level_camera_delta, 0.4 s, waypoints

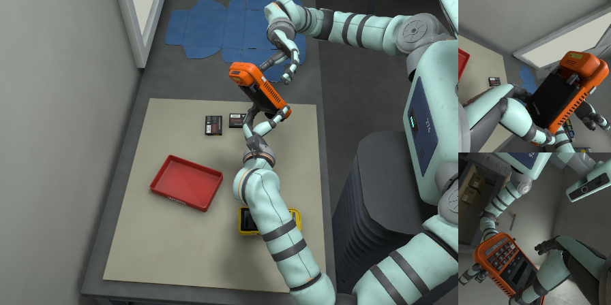R 70 604 625, -60 24 -76, 61 -48 -63, 81, tips 13 -11 103, 18 89 104, 4 89 106. L 74 660 590, 61 -24 76, 62 -46 -64, 68, tips 14 0 105, 17 -81 106, 3 -81 105. Base. Camera 981, -2 81 58, 100 3 0

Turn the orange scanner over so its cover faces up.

R552479566500500500500t500500501i500499501m500500500 L482536482480500517485t501462495i500526499m501513499 B500500500
